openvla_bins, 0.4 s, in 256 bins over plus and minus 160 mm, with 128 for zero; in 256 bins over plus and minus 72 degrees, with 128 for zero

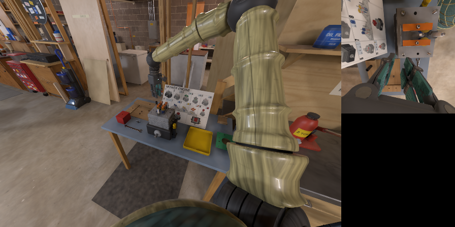R -101 -140 819, 0 78 62, -66 47 -59, 24. Base. Head -32 38. Camera 684, 0 -79 -62

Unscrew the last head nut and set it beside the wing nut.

193 140 85 128 139 137 55 128 128 128 128 128
